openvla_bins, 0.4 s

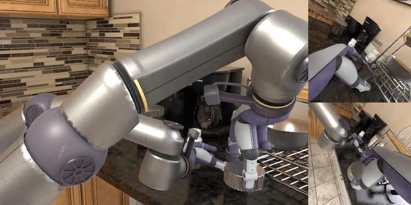R 159 122 525, 2 97 23, 9 -23 97, 60, tips 17 13 137, 26 89 138, 6 89 138, -11 28 71. L 177 153 797, 90 26 35, 30 22 -93, 92, tips 16 3 137, 27 -105 138, 6 -105 138, -17 -106 133. Camera 413, 0 -97 -23

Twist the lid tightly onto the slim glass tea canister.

128 128 128 128 128 128 109 128 128 128 128 128 128 128 128 128 128 128 128 156 139 139 128 128 128 219 128 127 128 128 129 128 128 129 128 128 130 128
